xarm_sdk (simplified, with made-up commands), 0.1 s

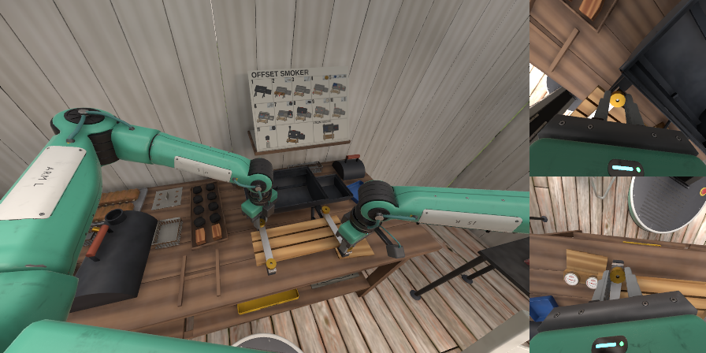R 430 -215 162, 1 -1 -100, -57 82 -1, 26. L 487 59 164, 1 0 -100, 79 -61 0, 26. Base. Head 6 41. Camera 141 8 673, 75 8 -66, 10 -99 0
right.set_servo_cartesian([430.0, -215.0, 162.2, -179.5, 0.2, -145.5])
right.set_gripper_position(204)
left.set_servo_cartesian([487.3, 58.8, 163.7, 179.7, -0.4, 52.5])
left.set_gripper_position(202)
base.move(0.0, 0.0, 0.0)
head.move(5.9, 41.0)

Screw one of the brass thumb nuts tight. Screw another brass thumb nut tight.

right.set_servo_cartesian([426.2, -214.9, 162.3, -180.0, 0.3, -174.0])
right.set_gripper_position(1)
left.set_servo_cartesian([484.8, 56.2, 163.9, 180.0, 0.0, 24.0])
left.set_gripper_position(1)
head.move(5.8, 41.0)
